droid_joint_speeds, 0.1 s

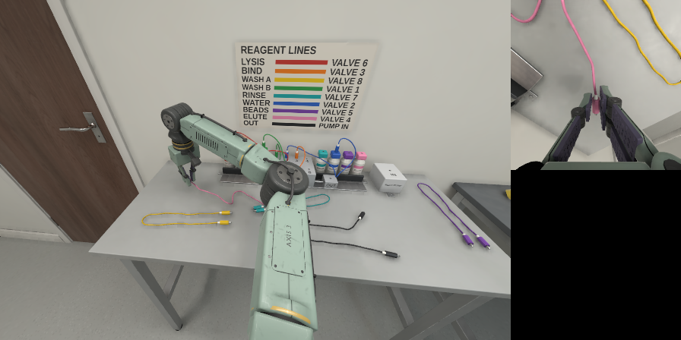R joints 9 95 -76 75 88 -97 17, 777 309 924, 9 11 -99, -76 65 0, 13. Torso joints 616. Base. Head 6 36. Camera 243 9 1362, 81 8 -58, 10 -100 0

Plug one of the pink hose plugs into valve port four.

[0.01, 0.25, -0.04, -0.07, 0.20, -0.03, -0.64, 1.00, 0.024, 0.000, 0.000, 0.00, 0.00, 0.00]
